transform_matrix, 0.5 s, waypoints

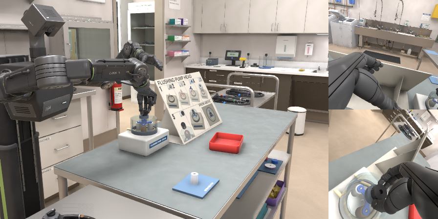R 525 2 1055, 0 -2 -100, 12 99 -2, 29, tips 13 18 105, 20 61 105, 5 60 105, -8 35 47, -18 35 43. L 456 301 1200, 26 -75 -61, -96 -22 -14, 81, tips 13 10 103, 18 -89 104, 3 -89 105, -11 -90 102, -24 -88 86. Base. Camera 898 -1101 1345, -25 94 -24, 97 26 1
right matrix: -0.992 0.124 -0.004 0.525 0.124 0.992 -0.017 0.002 0.002 -0.018 -1.000 1.055; gripper: 0.029; thumb: 0.013 0.018 0.105; index: 0.020 0.061 0.105; middle: 0.005 0.060 0.105; ring: -0.008 0.035 0.047; little: -0.018 0.035 0.043
left matrix: 0.034 -0.965 0.261 0.456 -0.624 -0.225 -0.748 0.301 0.781 -0.138 -0.610 1.200; gripper: 0.081; thumb: 0.013 0.010 0.103; index: 0.018 -0.089 0.104; middle: 0.003 -0.089 0.105; ring: -0.011 -0.090 0.102; little: -0.024 -0.088 0.086
base: 0.000 0.000 0.000

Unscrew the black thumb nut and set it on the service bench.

right matrix: -0.250 0.968 -0.008 0.523 0.968 0.250 -0.002 0.003 0.000 -0.008 -1.000 1.057; gripper: 0.041; thumb: 0.013 0.012 0.105; index: 0.020 0.066 0.105; middle: 0.005 0.066 0.105; ring: -0.008 0.034 0.053; little: -0.017 0.032 0.049
left matrix: 0.033 -0.964 0.262 0.455 -0.625 -0.225 -0.748 0.301 0.780 -0.139 -0.610 1.200
